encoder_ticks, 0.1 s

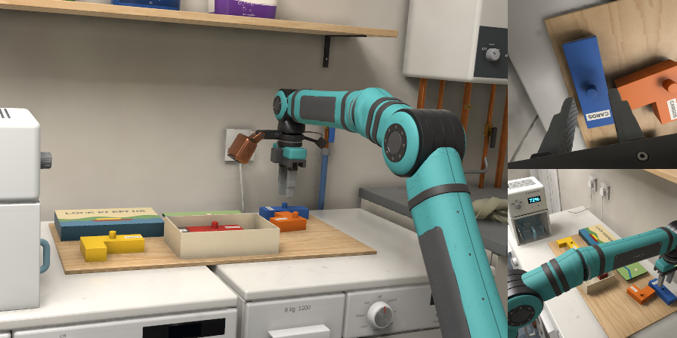R joints 17 28 65 0 87 -90, 896 -249 80, 0 1 -100, -96 28 0, 36. Base. Camera -343 864 428, 77 -62 -17, -62 -78 6
2238,2365,2792,2051,3034,1019,36,0,0,2048

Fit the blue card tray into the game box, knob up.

2238,2365,2796,2052,3030,1019,36,0,0,2048
